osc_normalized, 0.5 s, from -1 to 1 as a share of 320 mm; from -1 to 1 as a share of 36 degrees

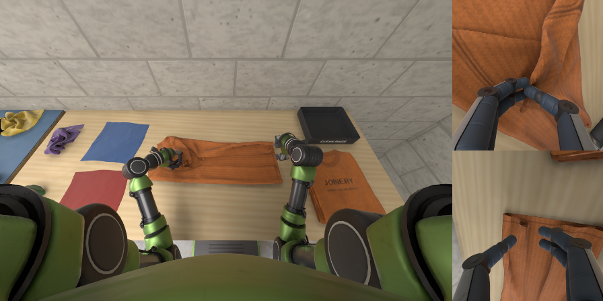R 494 -253 97, 34 0 -94, -92 -21 -33, 35, tips 0 -27 146, 12 26 147, -12 26 147. L 461 236 47, 35 -24 -91, 70 -58 42, 0, tips 0 3 140, 12 -6 144, -12 -7 144. Base. Head 0 58. Camera 101 0 721, 53 0 -85, 0 -100 0

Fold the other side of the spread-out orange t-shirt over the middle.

[0.000, 0.000, 0.000, 0.000, 0.000, 0.000, 0.44, 0.000, 0.000, 0.000, 0.000, 0.000, 0.000, 0.000, 0.000, 0.000, 0.059, -0.071, -0.012, -0.030, 0.021, 0.165, 1.00, 0.000, 0.000, 0.000, 0.000, 0.000, 0.000, 0.000, 0.000, 0.000, 0.000, 0.000, 0.000, 0.000, 0.000]
